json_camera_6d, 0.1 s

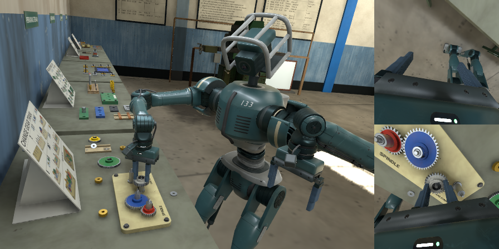R -167 192 977, -9 93 34, -96 -17 21, 33. L 280 189 730, -9 93 35, -61 -33 72, 110. Base. Camera 607, 10 -93 -34
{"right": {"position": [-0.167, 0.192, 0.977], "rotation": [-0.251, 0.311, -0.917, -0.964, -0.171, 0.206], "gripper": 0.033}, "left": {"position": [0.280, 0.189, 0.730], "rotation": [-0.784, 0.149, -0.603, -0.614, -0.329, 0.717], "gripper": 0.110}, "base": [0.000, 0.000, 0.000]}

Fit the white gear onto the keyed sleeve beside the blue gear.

{"right": {"position": [-0.168, 0.196, 0.979], "rotation": [-0.251, 0.311, -0.917, -0.963, -0.171, 0.206], "gripper": 0.021}, "left": {"position": [0.280, 0.189, 0.730], "rotation": [-0.784, 0.149, -0.603, -0.614, -0.329, 0.717], "gripper": 0.110}, "base": [0.000, 0.000, 0.000]}
